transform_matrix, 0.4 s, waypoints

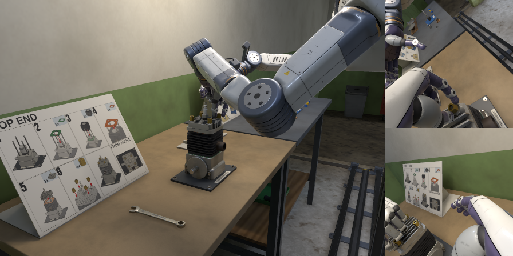R 490 -161 252, -8 82 -57, 100 9 0, 96, tips 15 -20 119, 21 114 120, 4 115 121, -13 115 118, -28 112 97. L 462 -6 213, 0 0 -100, 25 97 0, 0, tips 5 -37 124, 26 -55 124, 7 -45 69, -10 -41 62, -22 -41 56. Base. Camera 269 975 469, 26 -92 -29, -96 -28 0
right matrix: -0.054 0.996 -0.075 0.490 0.566 0.092 0.819 -0.161 0.822 0.002 -0.569 0.252; gripper: 0.096; thumb: 0.015 -0.020 0.119; index: 0.021 0.114 0.120; middle: 0.004 0.115 0.121; ring: -0.013 0.115 0.118; little: -0.028 0.112 0.097
left matrix: -0.968 0.253 0.003 0.462 0.253 0.968 -0.002 -0.006 -0.003 -0.001 -1.000 0.213; gripper: 0.000; thumb: 0.005 -0.037 0.124; index: 0.026 -0.055 0.124; middle: 0.007 -0.045 0.069; ring: -0.010 -0.041 0.062; little: -0.022 -0.041 0.056
base: 0.000 0.000 0.000

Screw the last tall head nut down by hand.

right thumb: 0.016 -0.021 0.119; index: 0.021 0.114 0.119
left matrix: -0.967 0.253 0.002 0.461 0.253 0.967 -0.002 -0.006 -0.003 -0.001 -1.000 0.213; gripper: 0.008; thumb: 0.016 -0.030 0.124; index: 0.016 -0.063 0.125; middle: 0.007 -0.045 0.068; little: -0.021 -0.041 0.056
